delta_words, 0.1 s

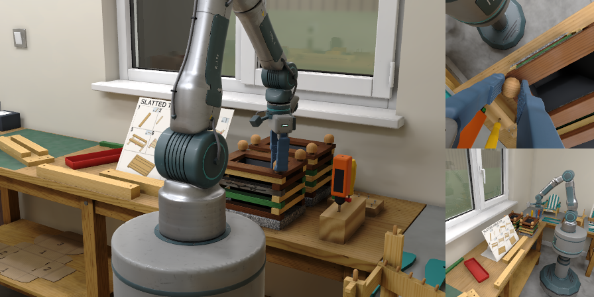R 152 463 1517, 1 100 0, -17 0 99, 29. Base. Camera 647, 0 27 96, 100 0 0

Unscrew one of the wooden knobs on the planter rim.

R left 7 up 2 near 4 ccw 30 tipleft 1 close 10
